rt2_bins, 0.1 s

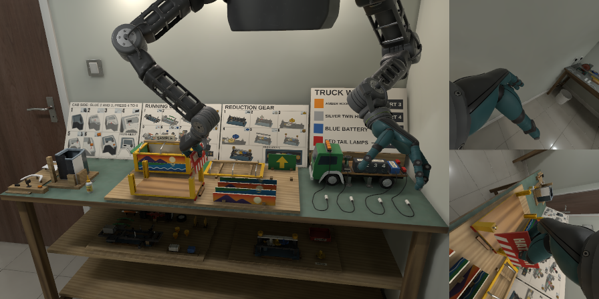R 133 -263 179, -67 -7 -74, 29 -94 -17, 0, tips 15 41 124, 24 54 125, 6 54 125, -10 42 56. L 323 397 326, 74 -9 -67, -1 -99 12, 96, tips 15 12 123, 21 -106 124, 4 -106 125, -13 -107 122. Base. Camera 1062 425 642, -80 -49 -36, -51 86 -3

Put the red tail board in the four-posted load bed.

0 129 125 127 128 129 132 254 128 128 128 128 128 128 128 128 128 128 128 128 128 128 128 128 128 128 0 128 128 128 128 128 128 128 128 128 128 128 128 128 128 128
